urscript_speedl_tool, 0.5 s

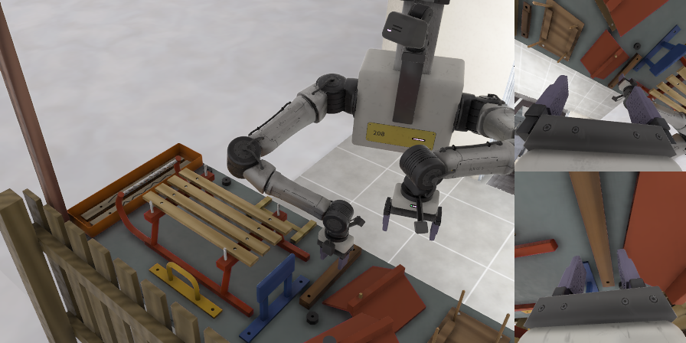R 210 1209 1114, 0 100 0, 76 0 -65, 52. L 333 862 888, 0 100 0, -95 0 31, 94. Base. Camera 1298, -1 62 79, 100 2 0

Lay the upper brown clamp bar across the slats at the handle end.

speedl(in_tool([0.000, -0.001, 0.059, 0.00, 0.00, 0.00]), a=5) # right
rq_move(114) # right
speedl(in_tool([0.000, 0.000, 0.000, 0.00, 0.00, 0.00]), a=5) # left
rq_move(0) # left
set_base([0.000, 0.000, 0.000])
